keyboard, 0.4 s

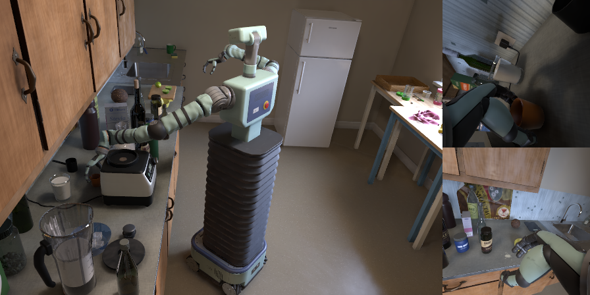R -38 694 2183, -31 82 -48, -84 0 55, 38, tips 13 14 104, 18 65 105, 4 64 105. L -536 994 1359, 18 94 -29, 62 12 78, 65, tips 13 -1 104, 18 -78 106, 4 -78 105. Base. Camera 1036, 4 50 87, 100 -7 0

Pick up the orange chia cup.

L> d1 f6
